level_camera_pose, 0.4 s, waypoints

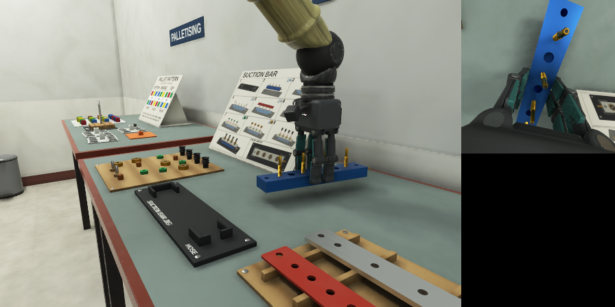R 169 188 607, 0 100 1, -35 -1 94, 42. Camera 1019, -1 24 97, 100 2 0
R542547402500600501465499594042

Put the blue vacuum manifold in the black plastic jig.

R530540398500600500492500600032
